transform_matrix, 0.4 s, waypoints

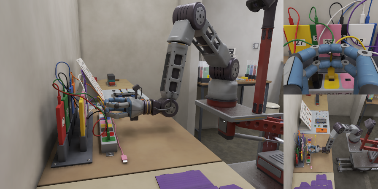R 979 240 105, 100 0 5, 0 -100 1, 0, tips 18 -6 131, 18 5 132, -18 8 129, -18 -8 129. Base. Camera 1008 977 310, -23 -95 -21, -97 23 0
matrix: -0.054 -0.004 0.999 0.979 0.007 -1.000 -0.004 0.240 0.999 0.007 0.054 0.105; gripper: 0.000; thumb: 0.018 -0.006 0.131; index: 0.018 0.005 0.132; middle: -0.018 0.008 0.129; ring: -0.018 -0.008 0.129
base: 0.000 0.000 0.000

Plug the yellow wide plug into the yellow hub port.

matrix: -0.054 -0.005 0.999 0.981 0.008 -1.000 -0.004 0.239 0.999 0.007 0.054 0.095; thumb: 0.018 -0.001 0.128; index: 0.018 -0.004 0.127; middle: -0.018 0.004 0.127; ring: -0.018 -0.004 0.127
